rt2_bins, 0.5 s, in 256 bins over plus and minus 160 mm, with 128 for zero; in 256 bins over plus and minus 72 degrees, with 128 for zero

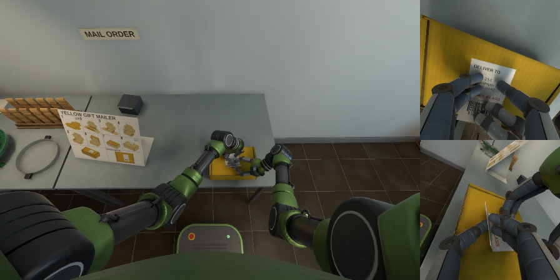R 457 -132 99, 25 88 -41, 85 1 53, 0, tips 0 -9 145, 12 6 146, -12 8 146. L 512 -121 96, 3 0 -100, 26 -96 1, 22, tips 0 20 145, 12 -20 146, -12 -19 146. Base. Head 0 60. Camera 100 -2 986, 50 0 -87, 0 -100 0

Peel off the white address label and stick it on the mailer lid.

0 127 128 128 128 128 128 222 128 118 130 128 134 129 128 132 128 128 128 128 128 128 128 200 128 130 128 128 128 128 128 128 128 128 128 128 128 128
